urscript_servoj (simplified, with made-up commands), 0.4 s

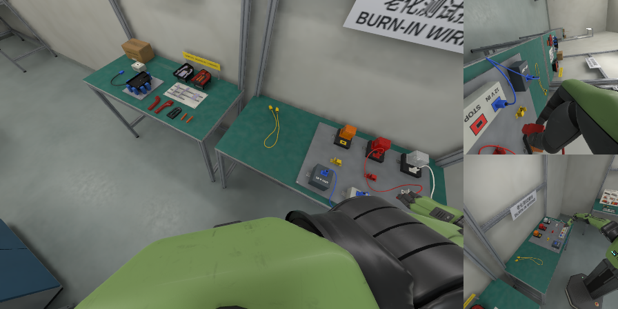R joints -37 63 17 84 0, 139 -707 181, 60 -39 -70, 60 80 6, 7, tips 17 30 125, 16 58 125, 7 46 63, -11 43 56. Torso joints 864. Base. Camera 115 -12 792, 48 -9 -87, -18 -98 0
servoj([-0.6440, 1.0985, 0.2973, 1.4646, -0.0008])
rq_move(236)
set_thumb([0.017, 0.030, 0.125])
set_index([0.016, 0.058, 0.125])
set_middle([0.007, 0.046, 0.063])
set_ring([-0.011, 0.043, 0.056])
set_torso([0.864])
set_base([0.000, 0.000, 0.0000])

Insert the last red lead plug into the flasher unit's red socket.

servoj([-0.6431, 1.0989, 0.2953, 1.4638, -0.0006])
rq_move(255)
set_thumb([0.017, 0.039, 0.122])
set_index([0.017, 0.049, 0.123])
set_middle([0.007, 0.045, 0.063])
set_ring([-0.010, 0.043, 0.055])
set_torso([0.816])
set_base([0.000, 0.000, -0.0002])
